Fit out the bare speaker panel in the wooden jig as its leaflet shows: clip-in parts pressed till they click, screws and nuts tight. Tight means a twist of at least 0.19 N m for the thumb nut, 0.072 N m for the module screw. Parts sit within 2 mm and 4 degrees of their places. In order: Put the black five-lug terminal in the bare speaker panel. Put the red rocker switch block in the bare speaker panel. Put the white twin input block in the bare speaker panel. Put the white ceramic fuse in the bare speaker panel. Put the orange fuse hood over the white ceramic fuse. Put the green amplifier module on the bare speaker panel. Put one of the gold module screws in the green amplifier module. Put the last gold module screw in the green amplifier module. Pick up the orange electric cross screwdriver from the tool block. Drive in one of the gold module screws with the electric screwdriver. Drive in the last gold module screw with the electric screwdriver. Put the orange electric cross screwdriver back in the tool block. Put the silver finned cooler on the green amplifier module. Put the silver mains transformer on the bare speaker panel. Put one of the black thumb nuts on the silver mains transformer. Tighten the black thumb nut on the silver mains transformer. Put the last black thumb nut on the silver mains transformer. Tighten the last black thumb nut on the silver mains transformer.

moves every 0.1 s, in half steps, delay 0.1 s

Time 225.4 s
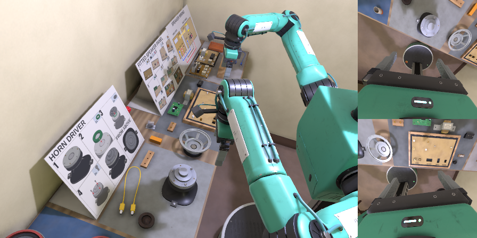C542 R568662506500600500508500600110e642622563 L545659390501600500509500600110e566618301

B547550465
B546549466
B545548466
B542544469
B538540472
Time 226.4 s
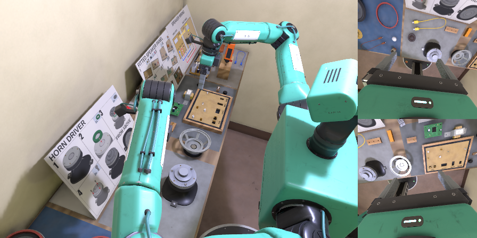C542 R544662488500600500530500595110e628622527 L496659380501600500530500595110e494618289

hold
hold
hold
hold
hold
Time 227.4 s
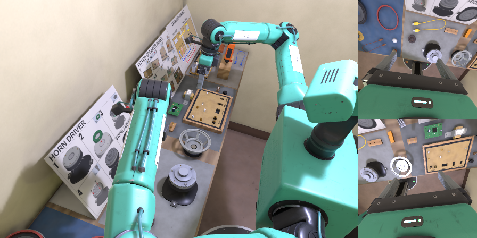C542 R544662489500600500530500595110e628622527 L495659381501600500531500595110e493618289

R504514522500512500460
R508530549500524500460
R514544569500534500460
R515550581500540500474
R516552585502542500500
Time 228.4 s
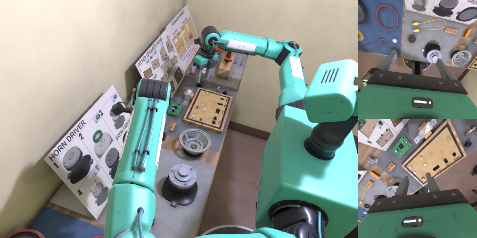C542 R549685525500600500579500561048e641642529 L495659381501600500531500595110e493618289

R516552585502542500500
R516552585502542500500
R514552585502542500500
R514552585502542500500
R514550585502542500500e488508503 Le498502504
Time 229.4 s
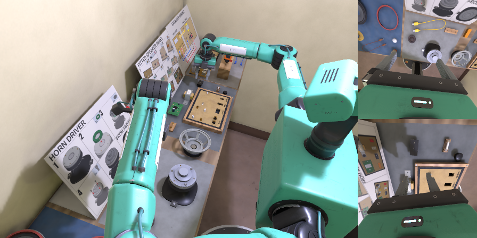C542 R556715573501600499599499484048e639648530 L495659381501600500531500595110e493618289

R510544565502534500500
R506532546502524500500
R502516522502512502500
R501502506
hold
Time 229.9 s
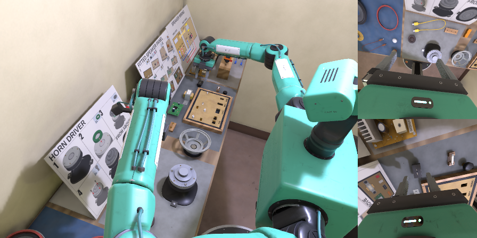C542 R558725586500600499593500462048e631649531 L495659381501600500531500595110e493618289

hold
hold
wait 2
R502494496
R501494494
hold
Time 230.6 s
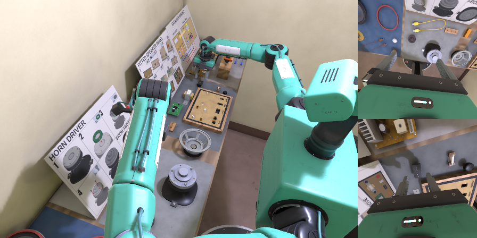C542 R558724586500600500593500462048e631649531 L495659381501600500531500595110e493618289

hold
hold
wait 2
R502516502500502500491
R505536506
R504544504500502500500
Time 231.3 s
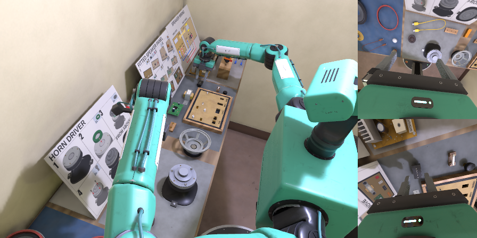C542 R558728587500600500592500462039e629649531 L495659381501600500531500595110e493618289

R502536500
R502518498
R502502498502500500500
hold
R502496498500500500477
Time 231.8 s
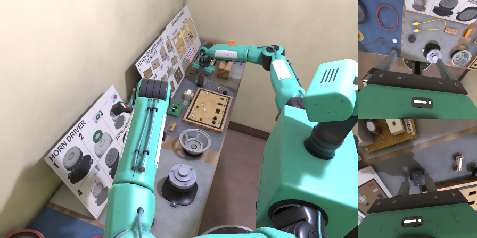C542 R558734587500600500592500461039e628650531 L495659381501600500531500595110e493618289

hold
hold
hold
R500498496
hold
hold
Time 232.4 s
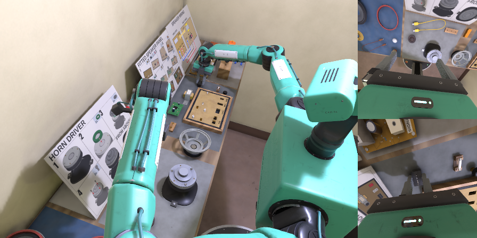C542 R558734587500600500592500461025e628650531 L495659381501600500531500595110e493618289

hold
R502486498
R502472496
R505452484
R511438469
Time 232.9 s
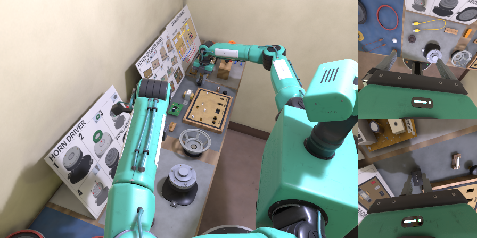C542 R558728586500600500592500461025e631650531 L495659381501600500531500595110e493618289

R518430450500498500500
R520434434
R525452421498496500500
R528470411
R530484405498496500500
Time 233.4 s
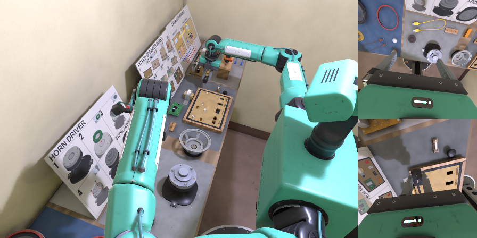C542 R563715570500600500593500463025e645651529 L495659381501600500531500595110e493618289

R530494403498496498500
R530500403498496498500e548528480
R529500401498496500500
R530498403500496500500
R532502403500496498500
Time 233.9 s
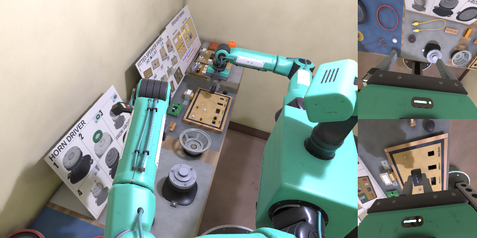C542 R572714542500600501594500467025e664660522 L495659381501600500531500595110e493618289

R528524411498496500500
R523544424498496500500
R517550446e517512490
R511544467e506510495
R505524484
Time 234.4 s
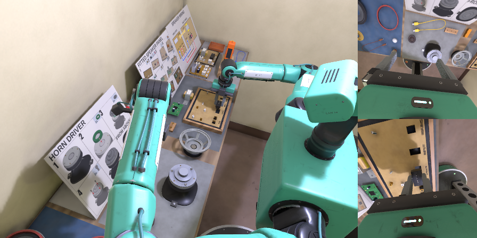C542 R577723526500600500595500469025e670663519 L495659381501600500531500595110e492618289

hold
hold
R502498498
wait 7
R504506502
R505514506500500502500
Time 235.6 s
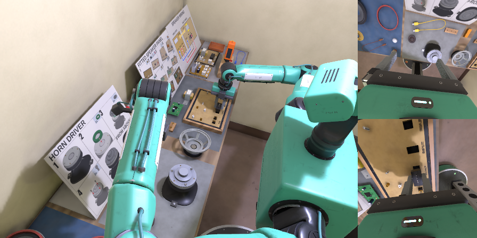C542 R578725525500600500595500469025e671663518 L495659381501600500531500595110e492618289

R504514504
R502510500
R502510498
R500512498
R500516498
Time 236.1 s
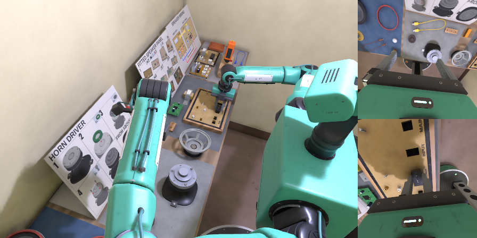C542 R578729526499600500595501469025e671663518 L495659381501600500531500595110e492618289

R502514498
R502516498
R502520498
hold
hold
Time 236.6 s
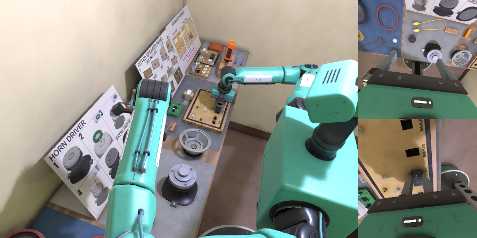C542 R578731526499600500595501469025e671662518 L496659380501600500531500595110e492618289

R502510498
R502502498500500500513
R502500498
hold
hold
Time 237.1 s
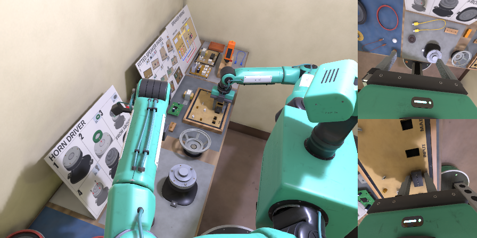C542 R578731526499600500595501469038e671662518 L495659381501600500531500595110e492618289

hold
hold
hold
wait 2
R500470498
R496446496500498502500
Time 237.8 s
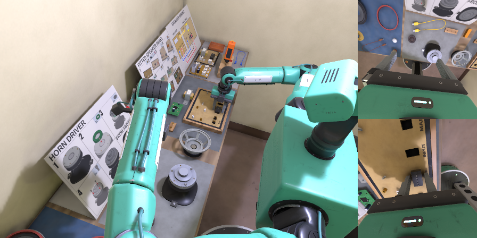C542 R578731526499600500595501469038e671662518 L495659381501600500531500595110e492618289

R471450491504490504500
R442466485511480507504e458488524
R416470481517472511500e437482532
R406470478519468512500
R401470475521468512500
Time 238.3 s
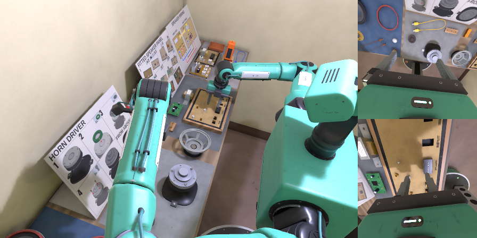C542 R567720523494600507598508483042e663660522 L495659381501600500531500595110e492618289

R399474473523466512500
R397478473523466512500
R397482473525466510500
R397484473527466508500
R397486473527468508500
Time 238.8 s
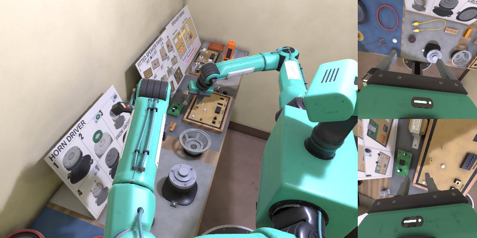C542 R539714516479595524597517517042e639649530 L495659381501600500531500595110e492618289

R397488475529468508500
R399488475529468506500e387464492
R397486473530470503500e384466486
R399486473530472503500e392476481
R405490474530474501500e398482477
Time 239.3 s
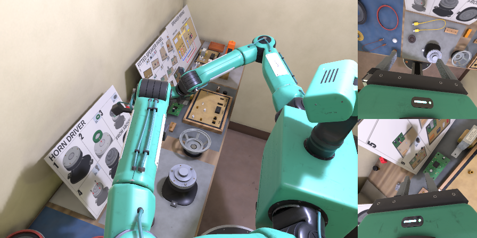C542 R510711510465585540586512549042e609639530 L495659381501600500531500595110e493618289

R416488477528476502500e409484474
R440490483520482500500
R467494491512490501500
R488496495506496501500
R496496498
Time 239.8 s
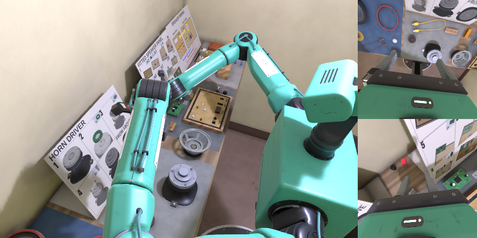C542 R490710505456575550575500566042e588636524 L495659381501600500531500595110e493618289

hold
hold
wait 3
R504498500
hold
hold
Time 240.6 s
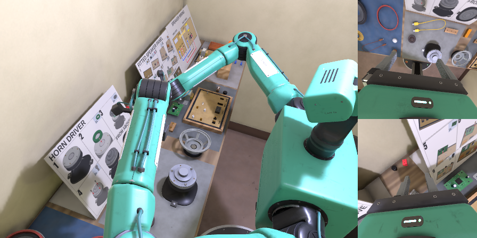C542 R490709505456574550575500566042e588636524 L495659381501600500531500595110e493618289

hold
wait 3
R494470501
R486438503
R480410506
R476396506e499458490
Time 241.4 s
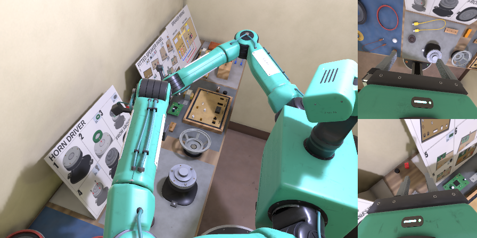C542 R487698506456574550575500566042e590632524 L495659381501600500531500595110e493618289

R469394509e493456487
R461402511e482464483
R437426520502500502500e462474477
R416458525e443486471
R418492525502498502500
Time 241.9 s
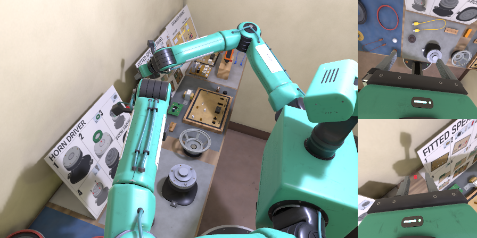C542 R475677510455574550575500566042e586624520 L496659381501600500531500595110e493618289

R437520520
R465536513
R484544505
R496548500
R500548498
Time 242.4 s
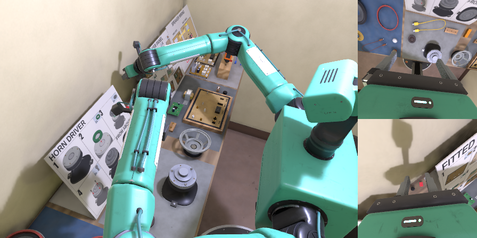C542 R462686514455573551574500567042e575628516 L495659381501600500531500595110e493618289

R502548498
R504550498
R502546498
R502548498
R502546498
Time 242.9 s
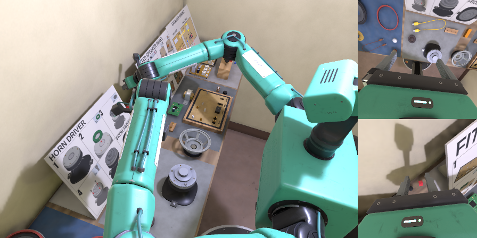C542 R462698514454573551574500567042e573633516 L495659381501600500531500595110e493618289

R504548498e486518495
R502546500
R502548498
R502546500
R502546500
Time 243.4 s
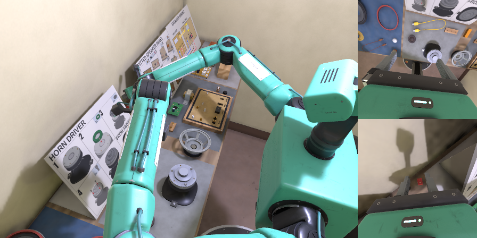C542 R462712514455573551574500567042e570638516 L495659381501600500531500595110e493618289

R502544498
R504540498
R502522498
R502506498
hold
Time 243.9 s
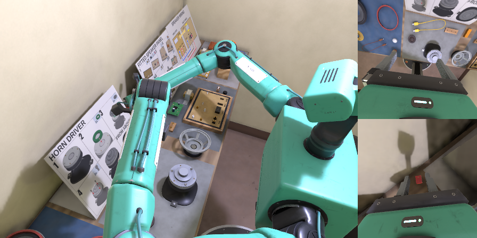C542 R462722514454573550574500567042e568644515 L495659381501600500531500595110e493618289

hold
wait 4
R502518498502500500497
R502538498
R502544500500500500500
R502536500
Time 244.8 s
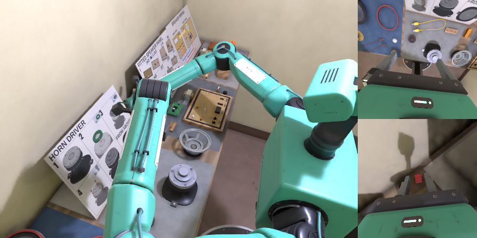C542 R462727514455573551574500567039e567646514 L495659381501600500531500595110e493618289

R504522498
hold
hold
R502496500500500500471
hold
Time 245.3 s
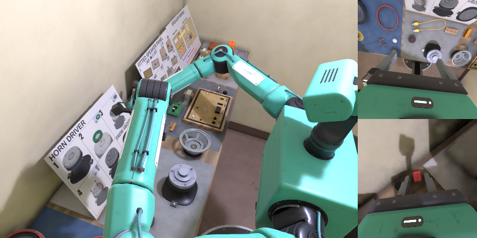C542 R463732514455573551574500567037e566649514 L495659381501600500531500595110e493618289

hold
hold
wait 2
R502488498
R502476498
R502464498
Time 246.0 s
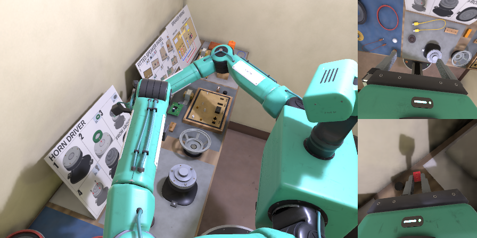C542 R463731514455573551574500567019e566648514 L495659381501600500531500595110e493618289

R500460500
R500456500e500476498
R502450498
R502446498
R502448498
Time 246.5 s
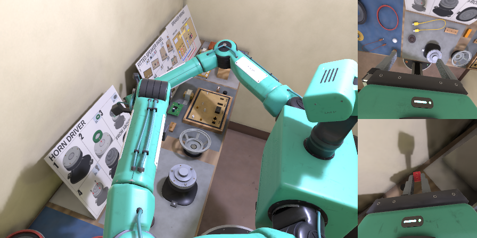C542 R462720514454573551574500567019e568642515 L495659381501600500531500595110e493618289

R502448498
R500448498
R500448500
R502448500
R502446498
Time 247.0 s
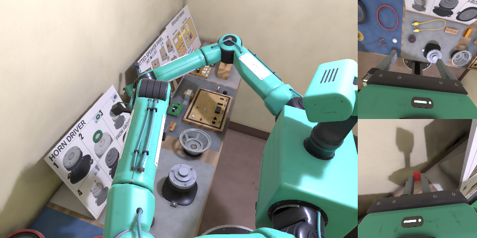C542 R462707514455573551574500567019e571636516 L495659381501600500531500595110e493618289

R502446498
R500448498
R500448498
R502448498e501476494
R502448498
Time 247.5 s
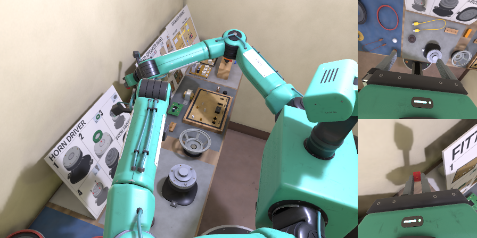C542 R462693514454573551574500567019e574631516 L495659381501600500531500595110e493618289

R502448498
R500446498
R502448500
R502448498
R502448500500502500500
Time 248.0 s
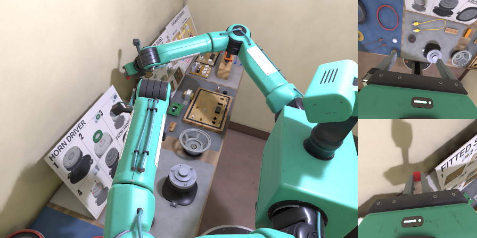C542 R463679514455573551574500567019e576625515 L495659381501600500531500595110e493618289

R506448499498504500500
R518452504492508501500
R537458509484516501500
R562474519474530502500
R583488525466542501500e544498520
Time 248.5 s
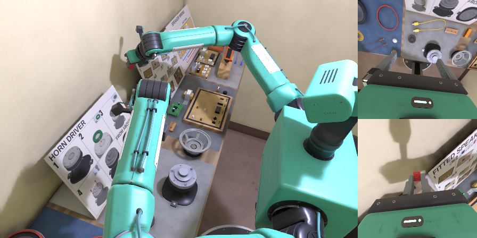C542 R466666515458576549579504561019e579621516 L495659381501600500531500595110e493618289

R593498528464548499500
R595500528466552497500
R593504528469554495500
R593502528471554492500
R595500526473554492500
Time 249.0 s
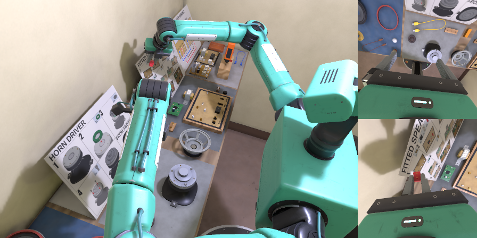C542 R490666523478590537597517517019e594622522 L495659381501600500531500595110e493618289

R597500526477556492500
R597500528479558488500e541504510
R595500528481560486500
R595498526485560485500
R595500526488558483500
